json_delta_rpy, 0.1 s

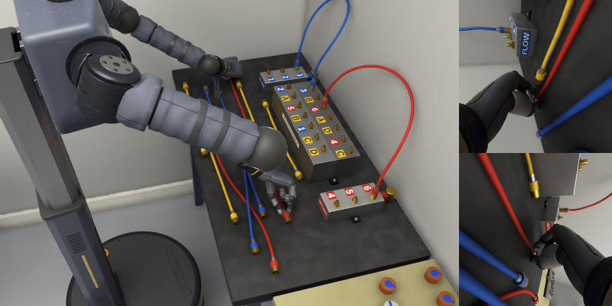R 461 -287 864, -13 -67 -73, 98 -19 0, 0, tips 15 36 125, 16 57 126, 6 44 68, -10 40 60, -21 39 54. L 578 362 863, 11 67 -73, -99 16 0, 0, tips 15 -37 124, 16 -58 126, 6 -44 68, -10 -40 60, -21 -40 54. Base. Camera 8 -914 1888, 28 63 -72, 91 -41 0

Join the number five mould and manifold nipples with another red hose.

{"right": {"position": {"x": -0.5, "y": 0.1, "z": 5.9}, "rotation": {"roll": 0.4, "pitch": -0.4, "yaw": -0.5}, "thumb": {"thumb_x": 0.1, "thumb_y": 1.0, "thumb_z": 0.1}, "middle": {"middle_x": 0.0, "middle_y": 0.1, "middle_z": -1.8}, "ring": {"ring_x": 0.1, "ring_y": 0.8, "ring_z": -1.5}, "little": {"little_x": -0.4, "little_y": 0.8, "little_z": -1.2}}, "left": {"position": {"x": 0.1, "y": -0.2, "z": 6.1}, "rotation": {"roll": -0.5, "pitch": 0.2, "yaw": 0.0}}}
